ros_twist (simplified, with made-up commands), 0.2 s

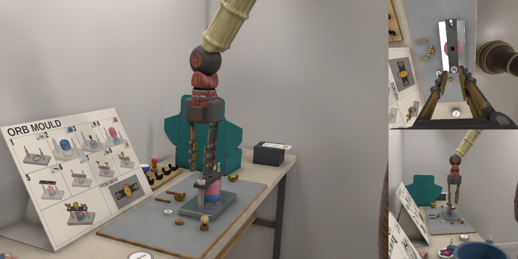R 624 206 969, 1 0 -100, -87 -49 -1, 31. Camera -197 811 1259, 80 -57 -19, -57 -82 4

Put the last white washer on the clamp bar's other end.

twist: {linear: {x: 0.032, y: 0.063, z: 0.089}, angular: {x: 0.01, y: 0.00, z: -0.68}}
gripper: {position: 0.031}
